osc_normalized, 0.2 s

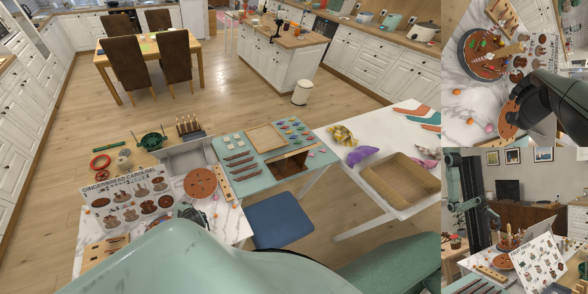R 142 364 221, 55 18 -82, -63 73 -26, 28, tips 19 32 148, 31 80 150, 8 79 150, -14 49 80. Base. Head 54 50. Camera 82 62 1038, 38 52 -77, 81 -59 0

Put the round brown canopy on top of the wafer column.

[0.000, 0.000, 0.000, 0.000, 0.000, 0.000, 0.51, 0.000, 0.000, 0.000, 0.000, 0.000, 0.000, 0.000, 0.000, 0.000, 0.000, 0.000, 0.000, 0.130, 0.001, 0.020, 0.000, 0.000]
